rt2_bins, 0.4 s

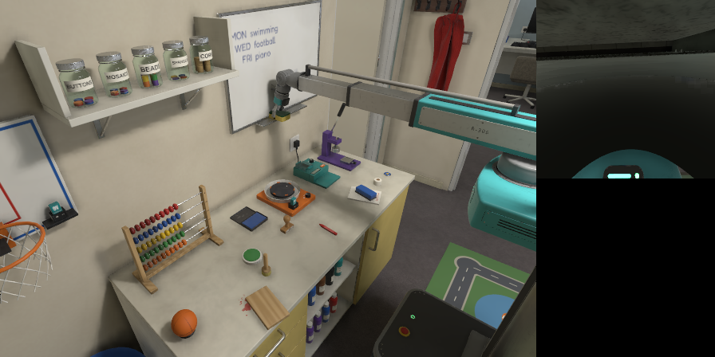R 1055 -68 370, 29 0 -96, 1 -100 0, 39. Camera 60 1060 955, 58 -61 -54, -74 -67 -4

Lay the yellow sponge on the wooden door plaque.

0 128 127 128 128 128 128 121
